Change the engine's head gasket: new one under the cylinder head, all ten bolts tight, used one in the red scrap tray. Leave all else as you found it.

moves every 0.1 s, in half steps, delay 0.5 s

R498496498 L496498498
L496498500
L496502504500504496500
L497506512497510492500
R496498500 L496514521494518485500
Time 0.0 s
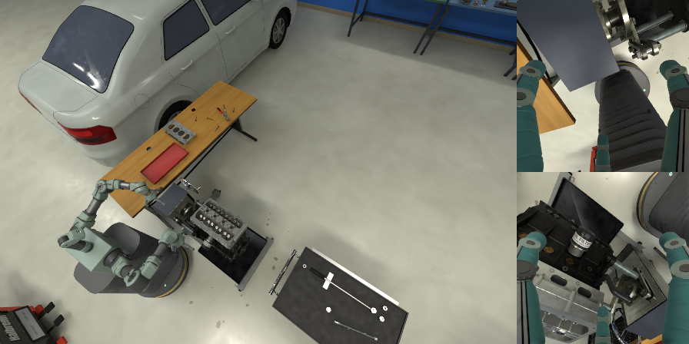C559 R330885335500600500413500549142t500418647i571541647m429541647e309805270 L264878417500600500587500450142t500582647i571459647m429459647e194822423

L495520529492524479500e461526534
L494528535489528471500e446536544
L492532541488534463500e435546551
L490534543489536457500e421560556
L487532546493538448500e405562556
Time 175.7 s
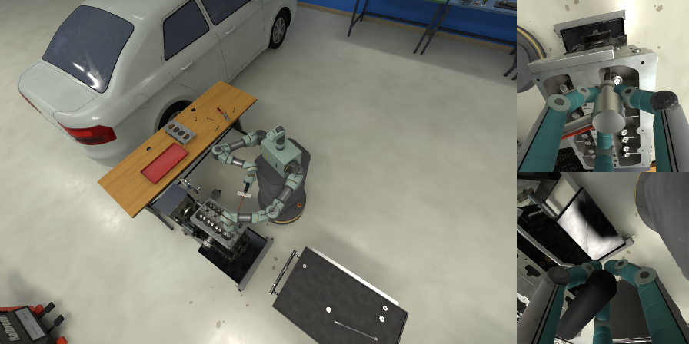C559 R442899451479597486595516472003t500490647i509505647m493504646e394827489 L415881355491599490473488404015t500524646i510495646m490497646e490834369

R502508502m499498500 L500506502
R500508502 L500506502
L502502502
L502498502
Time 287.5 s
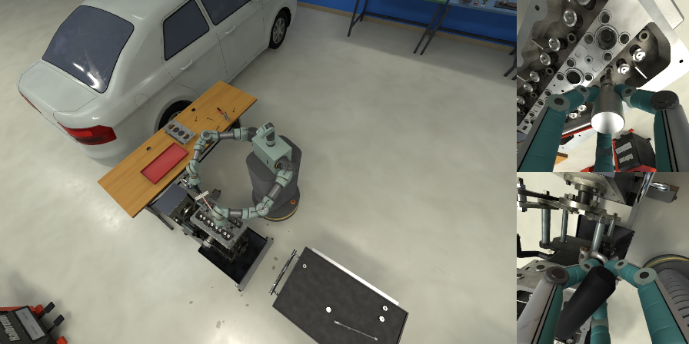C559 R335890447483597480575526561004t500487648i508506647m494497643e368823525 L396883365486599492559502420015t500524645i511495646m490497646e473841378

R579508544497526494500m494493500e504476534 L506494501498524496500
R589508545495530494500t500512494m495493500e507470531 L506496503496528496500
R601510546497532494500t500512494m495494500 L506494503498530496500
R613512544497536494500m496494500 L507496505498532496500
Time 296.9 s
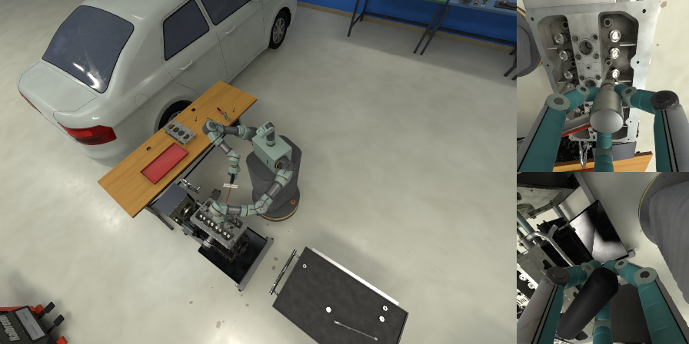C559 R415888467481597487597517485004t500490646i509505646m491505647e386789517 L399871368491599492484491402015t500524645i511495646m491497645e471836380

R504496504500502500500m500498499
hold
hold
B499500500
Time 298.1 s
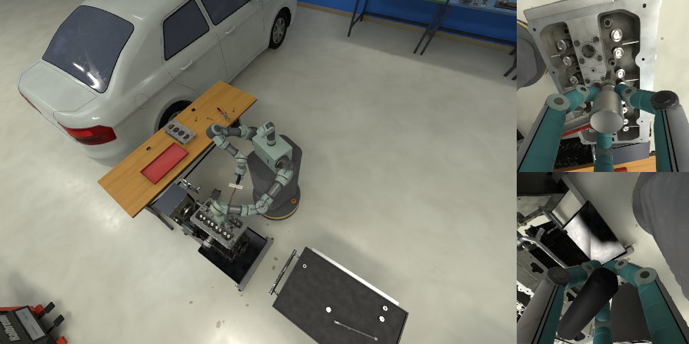C559 R427890468482598489596515475005t500489647i509505646m491505646e397785508 L402872371492599493475491404015t500524645i511496646m491497645e473836383

hold
Rm501496498
hold
Rm501496498
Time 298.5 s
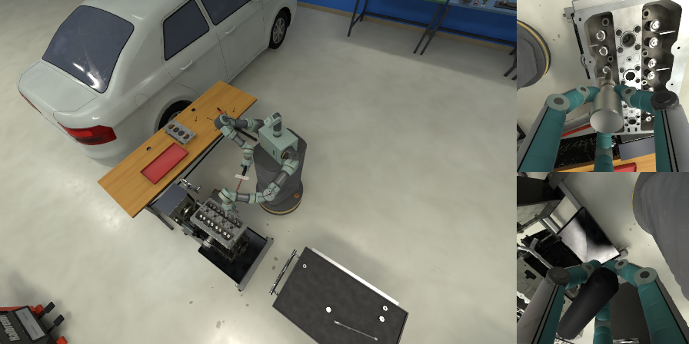C559 R438888486481597487596516475005t500489647i509505646m491506647e406785522 L413869389491599491475489404015t500524645i511495646m491497645e482836398

hold
hold
hold
Lt499465479m531524468
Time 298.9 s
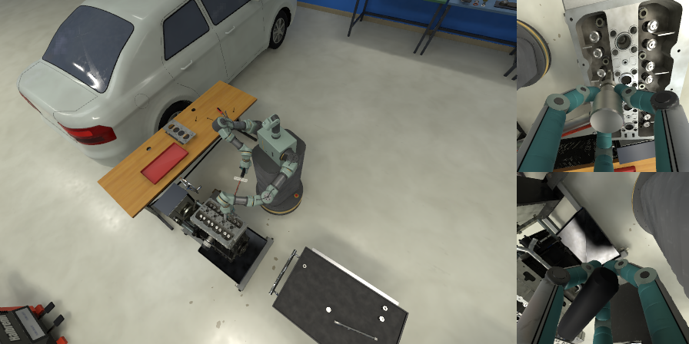C559 R435890482482598489596515475004t500490647i509505646m491505647e406785523 L410872384492599493475491404015t500524645i511496646m491497645e481837399

Rm501496500
hold
R504500504 L505496506
R506514501500500498500m501496499 L504512502500500498500
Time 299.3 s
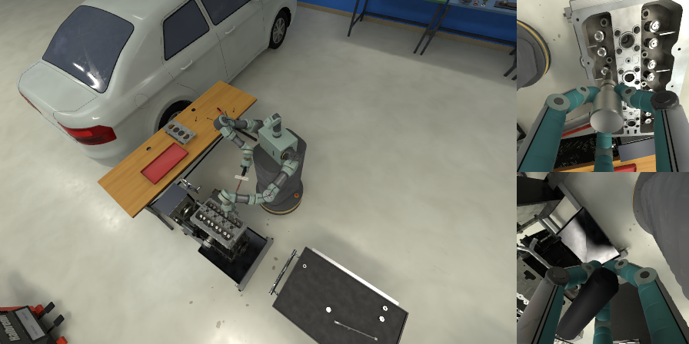C559 R437889484481597488596515475004t500490646i509505646m491505646e407785523 L412870386492599492475490404015t500524645i511495646m491497645e482836399

R506532497500500496500 L504534498501500494500
R503548494 L501552494
R497556492500500498500 L497558492
R497546494t500502499m501496498 L498546496
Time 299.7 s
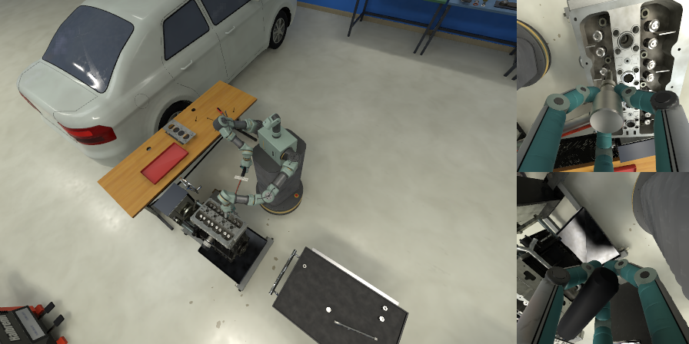C559 R437889483481598488596515475004t500490646i509505646m491505647e406785523 L411871386492599492475490404015t500524645i511495646m491497645e482836399

R498530498 L500526498
L502508502
hold
R502496504
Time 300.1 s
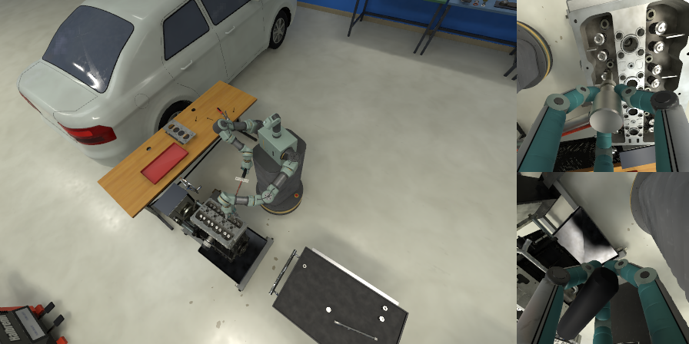C559 R437897482483598488596513476004t500490646i509505646m491505647e404792517 L411879385495600492475491404015t500524645i511495646m491497645e481841399

hold
hold
R500500500500502498500t500503499 L500500502
R498504500 L500504500
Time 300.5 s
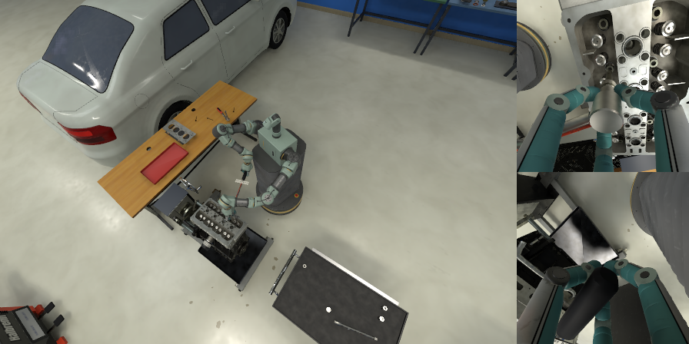C559 R437901481483598488596513476004t500490647i509505646m491505646e403795515 L411883384494600492475491404015t500524645i511495646m491497645e481844399

R498506500 L500508500
R498506502 L500506502
R500506502t500503499 L500504502
R500506502 L500502504
R502504502m500497500 L502502502
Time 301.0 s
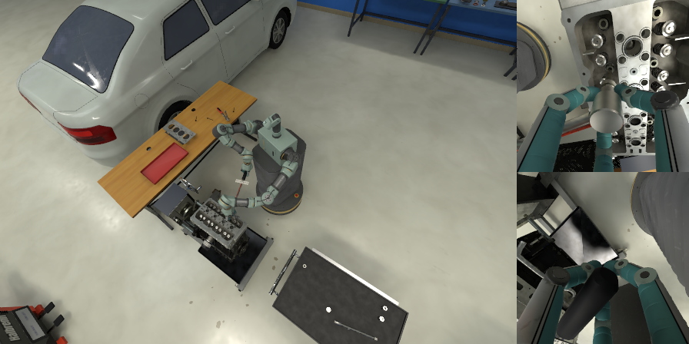C559 R437901481484598488596513476004t500490647i509505646m491505646e403796515 L411884384494600492475491404015t500524645i511495646m491497645e481845399

R502504502 L502504502
R502506500 L502506502
R500508500m501496499 L502506502t499465479i473522475
L502502502t499465479
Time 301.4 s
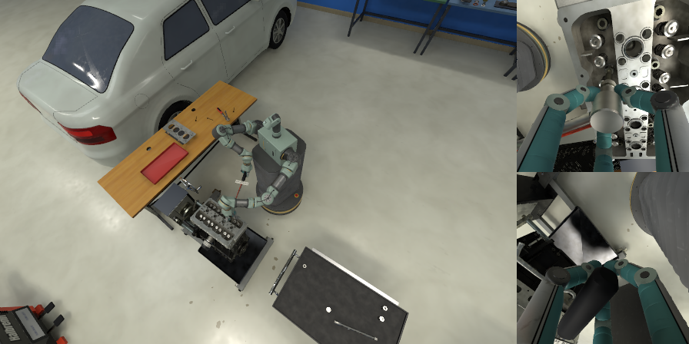C559 R436903481484598489596513475004t500490647i509505646m491505646e402798514 L410886383494600492475491404015t500524645i511495646m491497645e481846400

R500500502 Lt499465479
Lt499465479
hold
R500498502500500500500 Lt499465479
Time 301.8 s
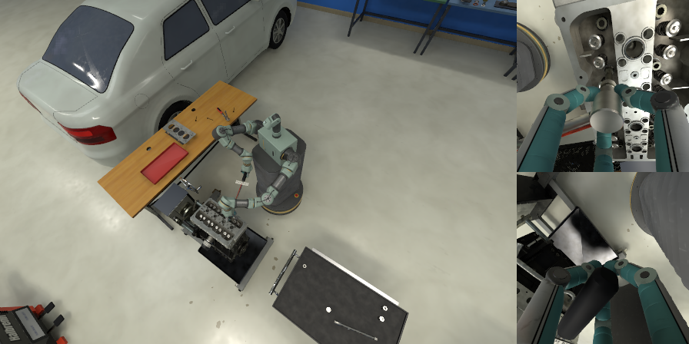C559 R436905481484598489596513475005t500490647i509505646m491506647e401799513 L410888383494600492475491404015t500524645i511495646m491497645e481847400

Rm501495498 Lt499465479
Lt499465479
R498496504 Lt499465479
R481494508500496502500m500496499 L500496504500496500500t499465479
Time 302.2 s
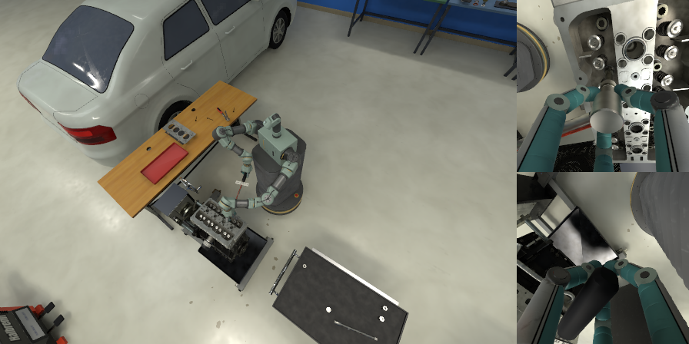C559 R436906480484598489596513475004t500490647i509505646m491505646e401800513 L410889383494600492475491404015t500524645i511495646m491497645e481848400

R461494512500490504500 L498496504502490500500t499465479
R447494516501486506500 L496496504502484500500t499465479
R443494516501486506500t500501499 L496496504502484500500t499465479
R443494514503488506500t500498500m501491498 L498496504500486502500t499465479
R443494512502490504500t500498501m502485498 L500498502500488502500
R445494512500492502500t500498501m503479497 L500498502502488502500
R447496512500494502500i499499500m504473496 L500498502502490502500
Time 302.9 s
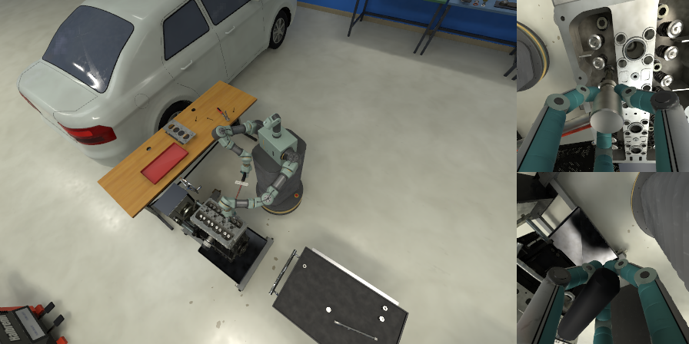C559 R433906481484598488597514479004t500492646i509505646m491509647e398800517 L410889383494600493478492403015t500524645i512496646m491497645e480847400

R447496510500496502500m506468494 L500498502502490502500
R445496510500498502500m509464492 L500498502500490500500
R441496508498498500500m510461490e467520554 L500496502500490500500
R439496508498498500500m512457488e464526558 L500496502500490500500
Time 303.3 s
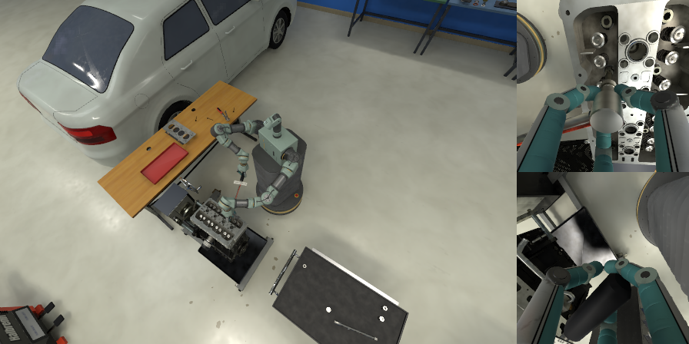C559 R427905482482598488598517488014t500491646i509506647m489522648e396800521 L409889383494600493485492401015t500524645i512496646m491496645e480847401

R437496509498500500500i498499499m513453487e460534560 L500496502500490500500
R435496511500500500500m513447485e466530558 L502496502500488500500
R433496511500500500500i498499499m514442483 L502496502500488500500t499465479i471519475m528526468
R431496511498500498500m515440481 L502496500502488500500
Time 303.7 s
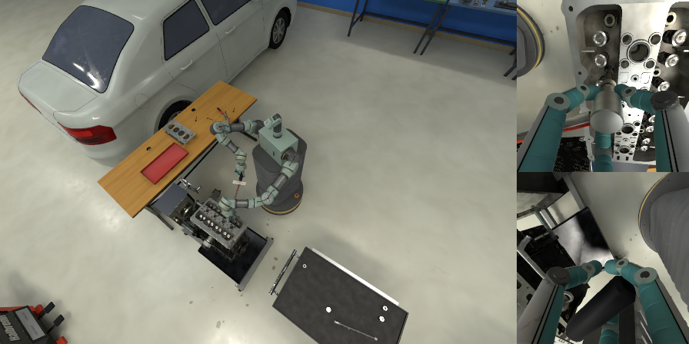C559 R422904483481598488598518495019t500490647i510506647m487528649e393801526 L409888383493600493490493401015t500524645i513497646m492496645e479847401

R431496509498500498500m516438479 L502496500502490500500
R431494509498500498500i497499499m517436477 L502496500502490500500
R433494509500500498500i497500499 L502496502500490500500
R433494509500500498500m515437477 L502496502500488500500
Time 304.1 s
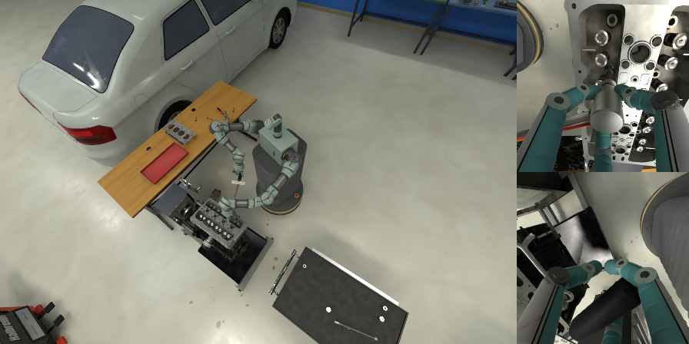C559 R418904483481597487598520500022t500490647i510505647m489534648e389804531 L409888383493599493495493400015t500524645i513497646m492496645e479847401

R432494507498498500500i496501499 L502496502500488502500t499465478i470519474m528527467
R432494507498498500500m515438477e477528551 L500496502500488502500
R428494505498498500500i495502499m515438476e474538555 L500496502502488502500
R424492506500496498500e476538555 L500496502502488500500
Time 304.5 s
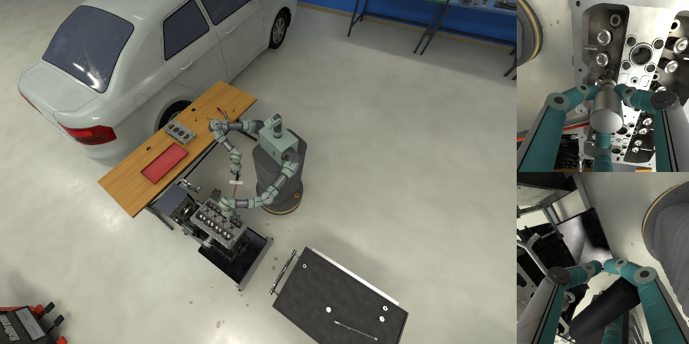C559 R412904483481597487598520505020t500490647i510504647m492532647e387806537 L409888383493600494500494400015t500524645i513497646m492496645e479847401

R418492505500494500500i494503499 L500496502502486500500
R414490503500494500500 L500496502500484500500
R409490499498492500500i493504498 L500496502500484502500t499465479i470518475m527528468
R405488496498490500500 L500496502502482502500
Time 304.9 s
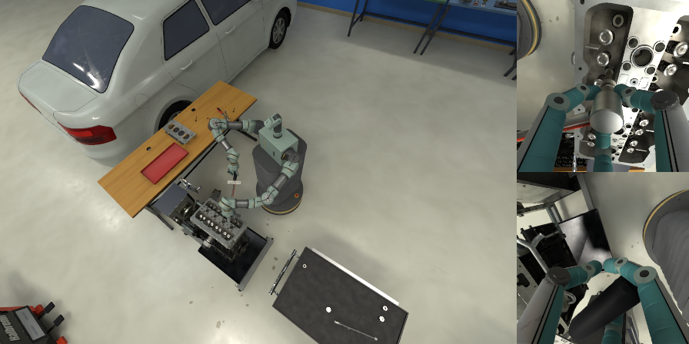C559 R407903483480597487597521510019t500490647i511503647m493531646e385807541 L409888383492599494506494400015t500524645i513497646m492496645e480847401

R401486492498488500500 L500496500502480504500
R396486489500488502500i493505498 L500496500502478502500
R392484485500486502500i492505498 L500496502502478504500
R387482482500486502500 L500496502502476502500i469518474
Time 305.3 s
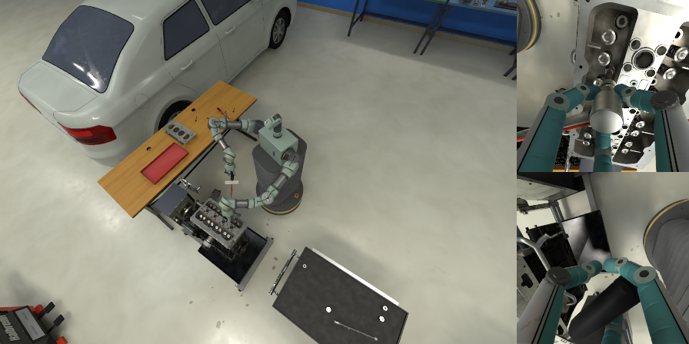C559 R398902483481597486596522518019t500490647i511503647m494530646e382812548 L409888383492599494514495401015t500524645i513497646m492496645e480846401

R383480476500484502500 L500496502502474504500
R380480470500482502500i491506498 L500496502504472504500
R378478465500480504500i490506498 L500496502504472504500
R377476459500480504500m511441478 L500496502504470504500
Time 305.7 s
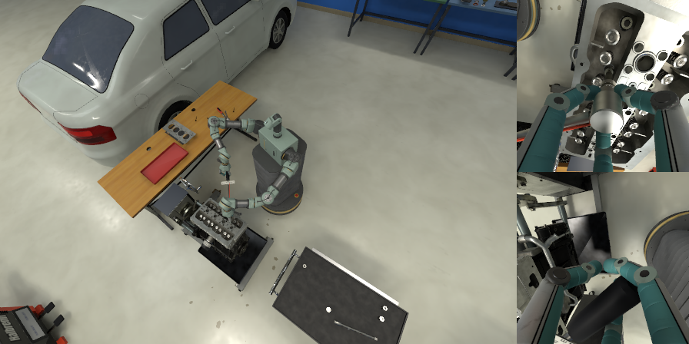C559 R389901481481597485594522527018t500490647i511503647m494530646e381814552 L408888383491599494523496403015t500524645i513496646m492496645e480846400

R376474453500478504500i488506497 L500496500502470504500
R378474446502476504500 L500496500505468506500
R392474445502478504500m510455479e505526431 L500496502505472506500
R408474447500482504500i497499498 L500496502504474504500
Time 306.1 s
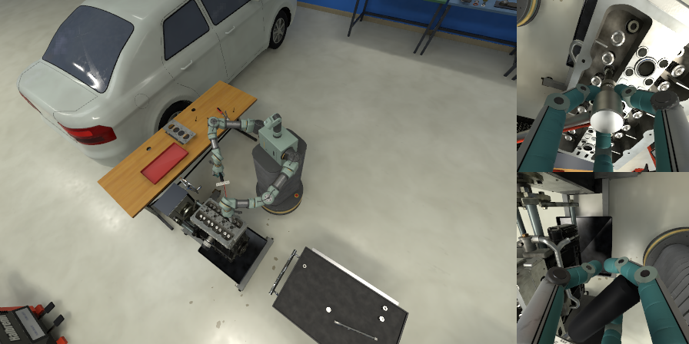C559 R374899477481597484589524540018t500490647i512504647m496528645e380818553 L408888383490599493536498407015t500524645i513496646m492496645e481846399

R429476457500488502500i503497501m510471482 L500496502502480502500
R446480467500492500500i507495502m508472483 L500498502502486502500
R464482480t500505498m507473484 L500498502500492502500
R477486490498502500500t500506497m506474485
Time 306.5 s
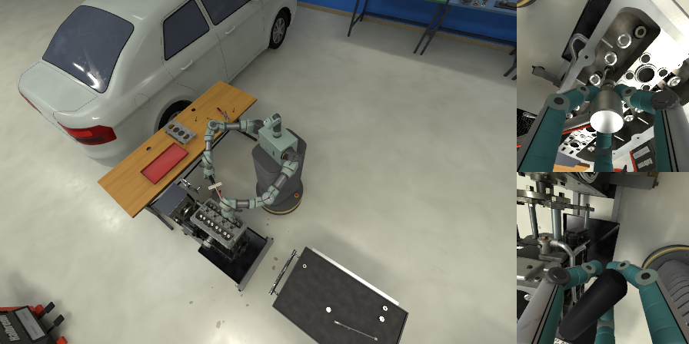C559 R357897470482597482580525554002t500490647i507510647m496504644e379823548 L408888382488599493552500414015t500524645i512496646m491497645e482846399

R485486495t500507497m507477487
Rm505479488
Rt500508497m505480489
R492488499m504481490
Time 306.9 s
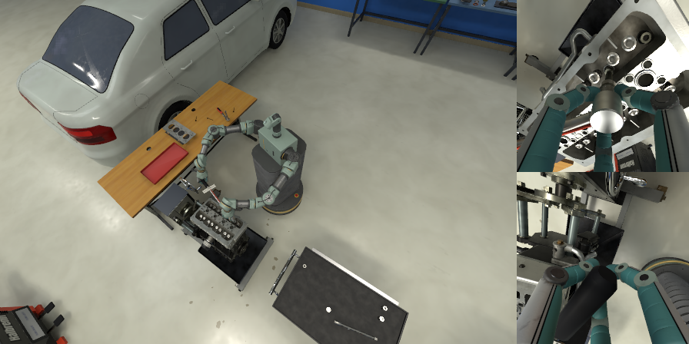C559 R345895462483597482572525564004t500486648i505508646m495496643e380827539 L408888382488599493562502422015t500524645i512495646m491497645e483845398

R505488510498512498500t500508496m503482491 L503496506498506502500
R520490520498516496500m502481491 L507494507496510504500
R520484522t500508496m501482492 L507488509496510504500
R512476515m500483493 L507480509498506502500
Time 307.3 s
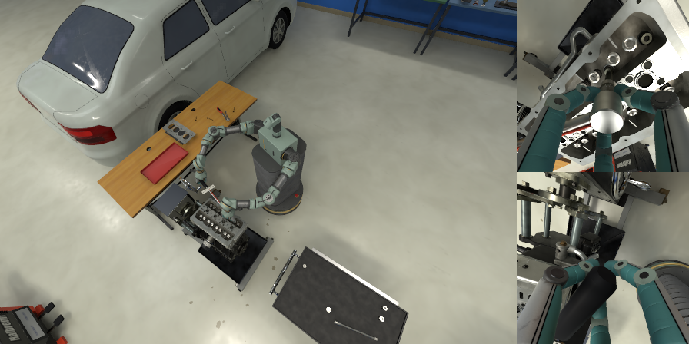C559 R344895461482597481571526565004t500487648i508506647m494497643e380827538 L408888382487599493564503423015t500524645i512495646m491497645e483845398

R503468508500506498500m499484494 L505472510
R503464508t500509496m498485495 L507468507500502500500
R516470516498508498500m497486496 L505472508500504500500
R533482525498512498500t500511495m497488497e502478518 L506478503498510500500
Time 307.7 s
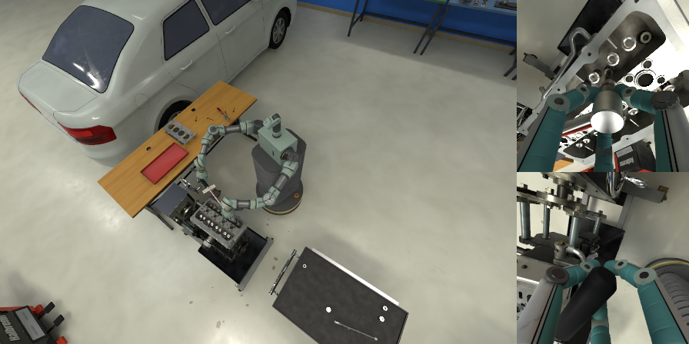C559 R347895463482597481575526561004t500487647i508506647m494497643e379826541 L408888382486599492560502420015t500524645i511495646m490497646e485846397

R550494535498518496500m496489498 L504486504498514498500
R558502538498522496500t500512495m496490499 L506490501498518498500
R569506543498524496500t500512495m495491500 L506492503498520498500
R579508544498526496500t500512494m495492500 L506494503498524498500
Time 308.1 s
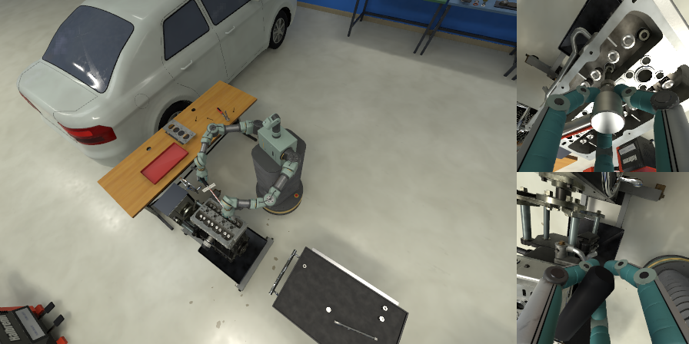C559 R347891464482597482576526560005t500487648i508505647m493496643e379824542 L408885383486599492559502419015t500524645i511495646m490497646e486844396

R591508545497528494500t500513494m495493500 L506494503498528496500
R601510546497532494500m496494500e506472521 L504494502498530496500
R613512544495536492500t500512494m496494500e509468511 L504494504495532494500
R623514541495538494500t500511494m497495499 L504494504496534496500
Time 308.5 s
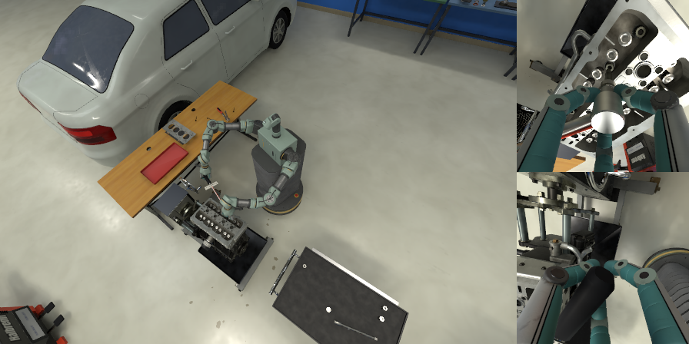C559 R355891470482597482581525553005t500487648i508505647m492497644e379820548 L409884384486599492552501415015t500524645i511495646m490497646e485843397

R631514537497538492500m498495499 L506496503495536494500
R634514530497538494500m498495499 L506496503497536494500i472520474m530525467
R635512522497538492500t500509496m499495499 L506496503497536494500
R634510516497538494500t500508497m500496499 L506494503495536494500
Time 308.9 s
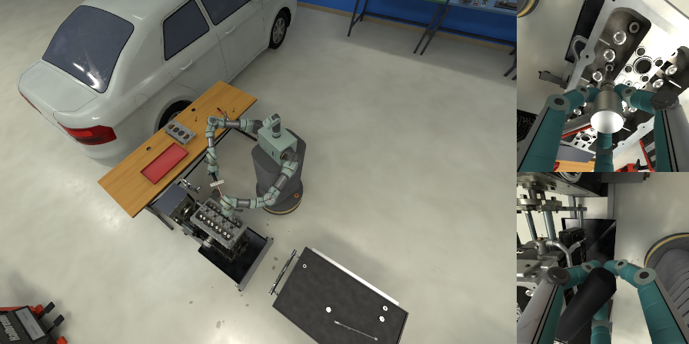C559 R370894478481597483589524539004t500490646i508505647m490500646e380816555 L409884384487599493537499407015t500524645i511495646m490497646e485844397

R636508508497540492500 L506494501496536496500
R635508502497540494500t500507497m501495499 L506494503496536496500
R636508494495540494500t500506498 L506494501495536494500
R631506488495536494500t500505498 L506494503495534494500
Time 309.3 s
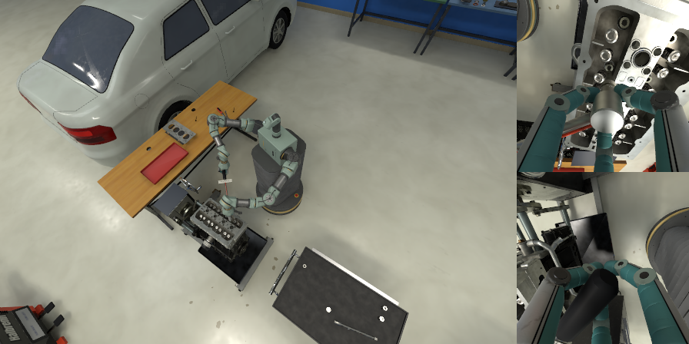C559 R392897484481597485596522518003t500493645i508506647m490502647e382809553 L409884384489599493516495401015t500524645i511495646m490497646e484844397

R609504487497530494500t500504498 L504492504498528496500
R579502488497524494500m501494498 L504492504498520498500
R553500492498518496500t500503498 L502494504498514498500
R538498496498512496500 L502494504498510498500
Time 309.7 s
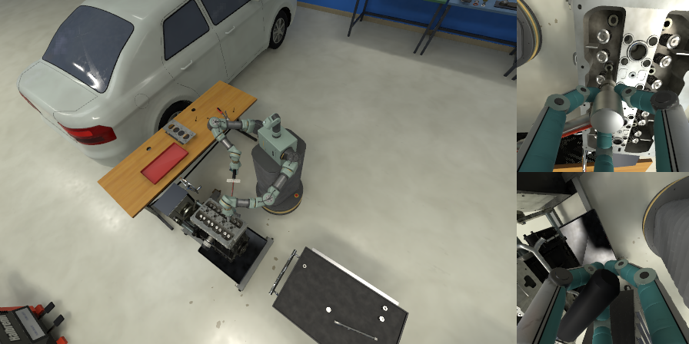C559 R415899485481597487598519496002t500494646i509506647m490504647e387803539 L410884384490599493494493400015t500524645i511495646m490497646e483845398

R522496500t500503498m501495498
R512496501500504498500t500502498
Lt499465478i472521474
R502496504m501496499
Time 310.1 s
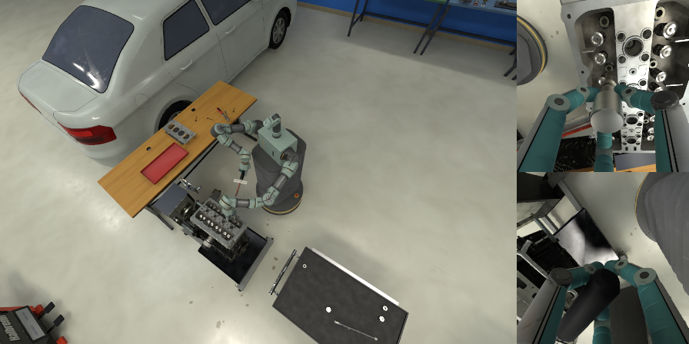C559 R433901482481598489596516478003t500493646i509506647m490504647e399799517 L411884384491599493477491403015t500524645i511495646m490497646e482845398

Rt500502499
Rt500501499m501497499
R500502504498500498500 L500498504498500498500
R500508502498500496500m502498499 L500502502498500496500
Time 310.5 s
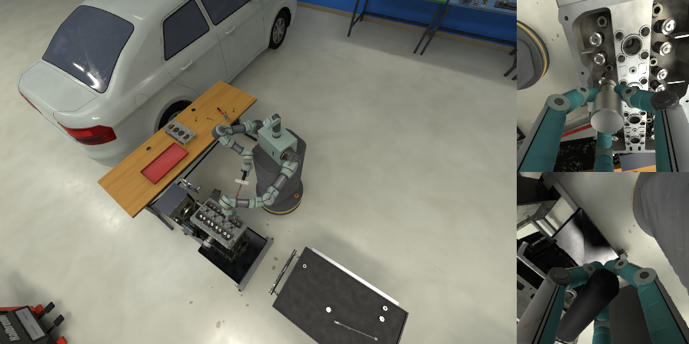C559 R436901481482598489596515475003t500492646i509506647m491504646e401798515 L410884384492599493474491404015t500524645i511495646m490497646e482846399

R500512502 L500506502
R500510500498500498500 L502504502
R500508502t500501500m501498499 L502504502
R502506502m501499499 L502502502
R502504502 L502504502
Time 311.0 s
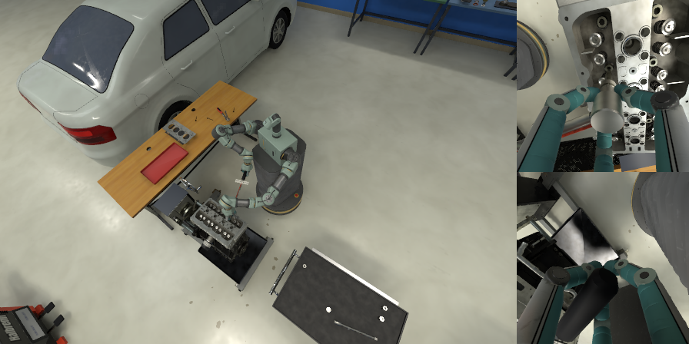C559 R436901481483598489596514475004t500491646i509506647m491503646e400799515 L410884384492599493475491404015t500524645i511495646m490497646e482846399

R500506502 L502504502
R500506502 L502506502
R500508502 L500506502
Rm501498500
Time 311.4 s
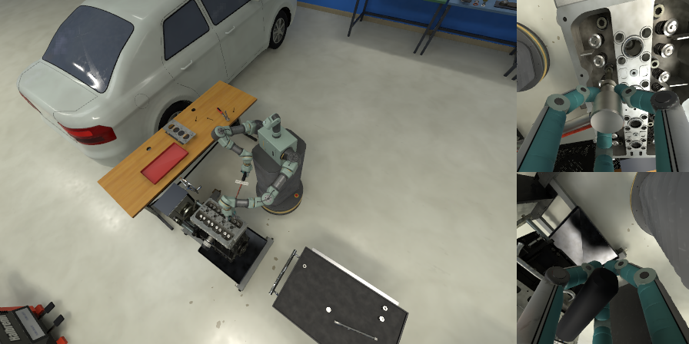C559 R436904481484598488596513475004t500490646i509506647m491504646e399802515 L410886384494599492474491404015t500524645i511495646m490497646e481846399

R500500502
Lt499465479i473522474m531524467
L502496502
Rm501498499
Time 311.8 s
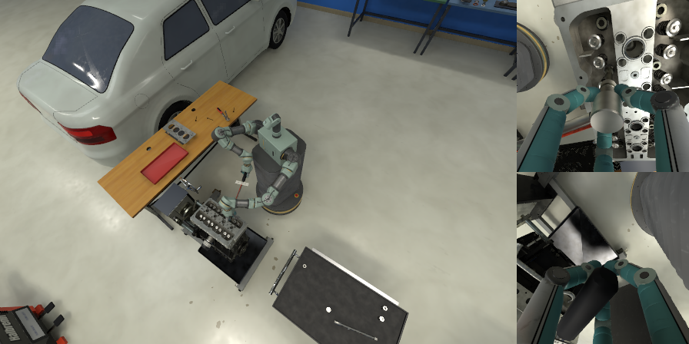C559 R436906481484598488596513475004t500490647i509506647m491505646e398803514 L410888383494599492474491404015t500524645i511495646m490497646e481848399

R498496504 L502496502500498498500
R483496508500494502500 L500496504500494498500
R461494512500490504500 L498496504500488500500
R443492516500484504500 L498496504500484500500
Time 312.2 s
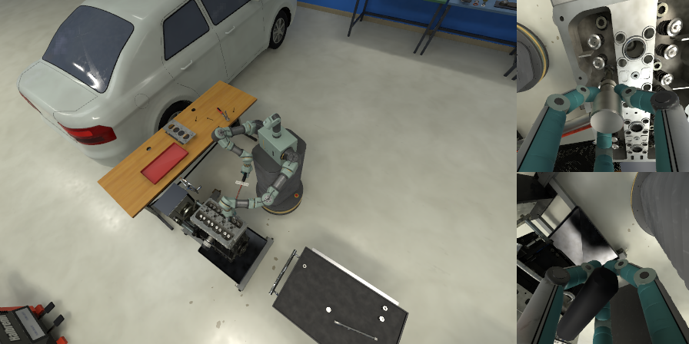C559 R436907480484598488596513475005t500490647i509506647m491505647e398804513 L410889383493599492475491404015t500524645i511495646m490497646e481848400

R435492515503484506500t500501500 L498496502500482500500
R427492516503484506500t500499501m501493499 L498496502502482502500
R421492514503484506500m503489498 L498496502502480504500
R409490514501482506500i499499499m504483496 L500496500502478504500
R403490510500482504500t500499500i499498499m505478496 L500496500502476504500
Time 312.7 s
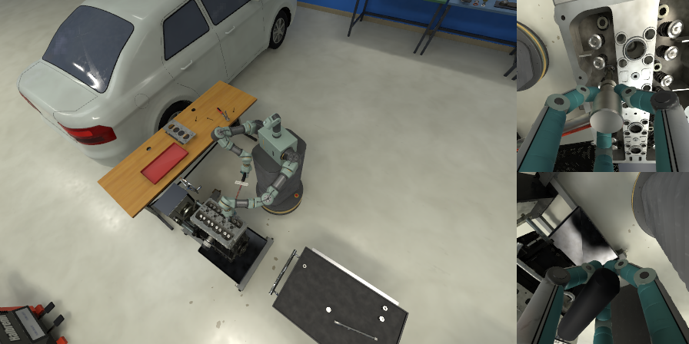C559 R433907481484598488597514478005t500491646i509506647m491507647e396805516 L410889383494600492477491403015t500524645i511495646m491497646e480848400

R396490507500480504500m506475495 L500496500502476502500
R394488505500478504500i498498499m506474494 L500496500502474504500
R387486500500476504500m506473494e467534588 L500496500502472504500
R385484496502476504500m506474493e465548586 L500496500502470504500
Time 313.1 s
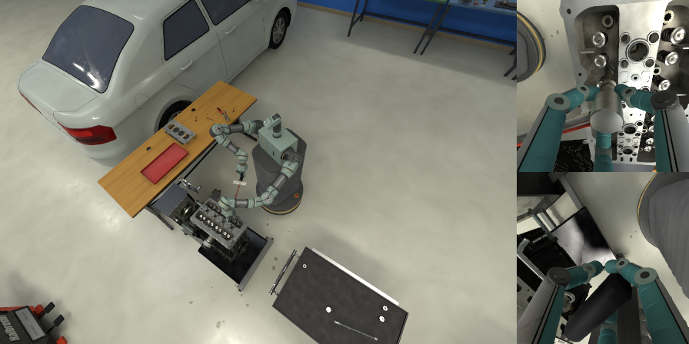C559 R424905483482598488598517490014t500491647i510506647m490522649e391805525 L409889383494599492487492401015t500524645i512496646m491496646e480847400

R380484490502474504500i498500499m507477493e470552576 L500496500502470504500
R378482485502474504500m505478493 L500496500502470504500
R377480479500472504500i500501500m503481493 L500496502505468506500
R380478472501472506500 L500496500505468506500
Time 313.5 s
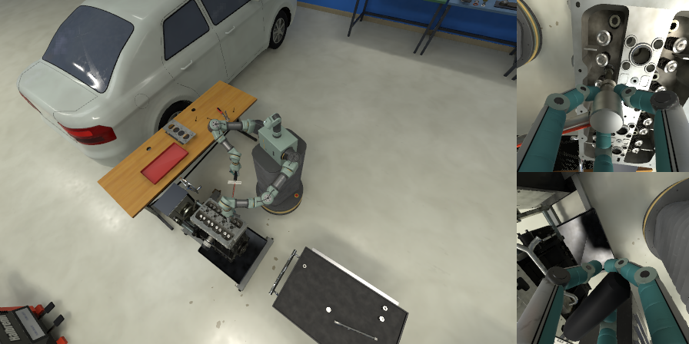C559 R409904484481597486598519503011t500490647i510504647m491517648e386807538 L409888383493599493501493400015t500524645i512496646m491496645e480847400

R384478468501470506500 L500496500505468506500
R387476461503470506500t500503499m502488496 L500496500502470504500
R389476457502470504500t500505498m501489496 L500496500503470506500
R395476453502470504500m500490497 L500496500503470506500
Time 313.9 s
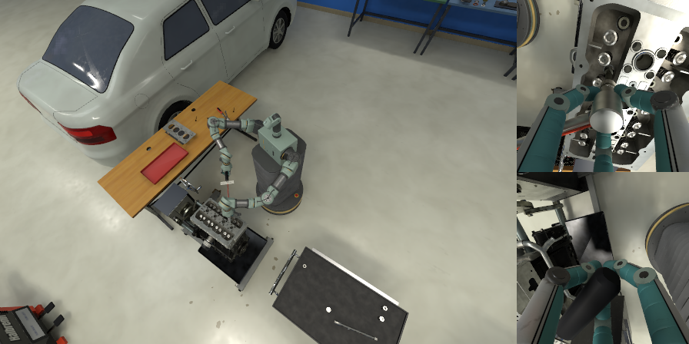C559 R391903482482597485596521520002t500489647i508504646m493503646e381814551 L408888383492599493519494402015t500524645i512496646m491497645e481846400

R398474448500470504500t500507498m500492497 L500496500505470506500
R406474445501472506500t500508497m500493497 L498496500505472506500
R425478456501478506500m500494498 L500496500502476504500
R450482467500484504500t500508496m500495498 L500496502502484504500
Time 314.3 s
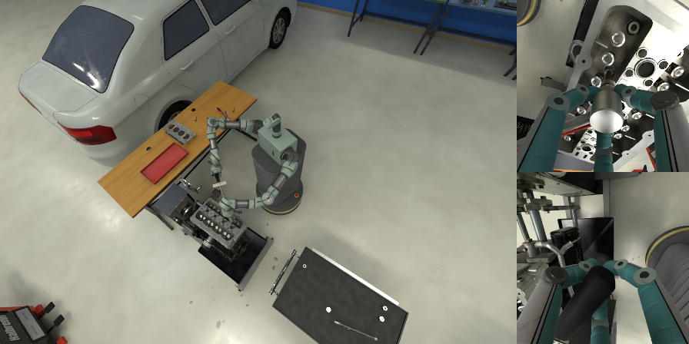C559 R371900477482597483590523538005t500486648i508505646m492497644e379819553 L408888383490599493538497407015t500524645i512495646m491497645e482846399

R470486479498490502500t500509496m500496498 L500496502500490502500t499465479i471521473m529525468
R483488488m500496499
R496490498m500497500 L502494504498500504500
R507490507498504500500t500508497m501498500e502490500 L507492507496504504500
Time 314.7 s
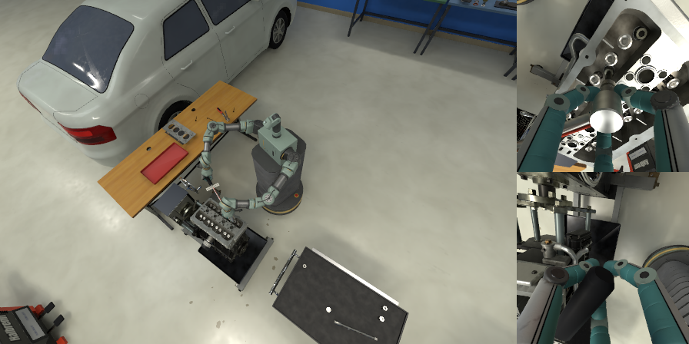C559 R351896467483597482579524556005t500487648i508505646m491498645e379825544 L408888382489599493556501417015t500524645i512495646m491497645e483845398

R509486511m501498500 L507486507496504504500
R509478509m502499500 L505480508
R507470507 L505472508
R507466509t500505497 L505468508500502502500
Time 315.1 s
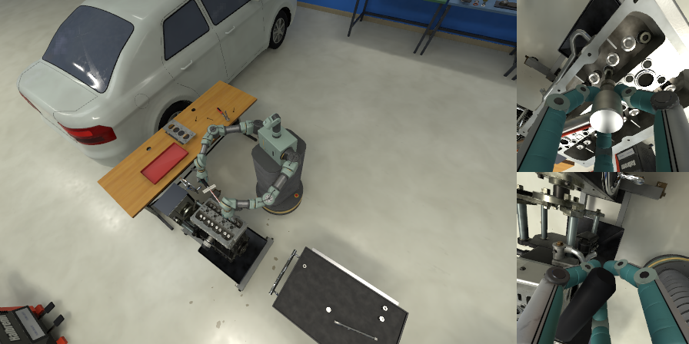C559 R346895463483597481575525561004t500489647i508505646m491500645e379827541 L408888382488599493561501421015t500524645i512495646m491497645e483845398

R520464518498506500500t500504497m502497498 L507462509500506500500
R535466529498512498500 L509458507500510500500
R552468537498516498500t500503498 L509458507498516498500
R563470542498520496500t500502498 L509460507498518498500
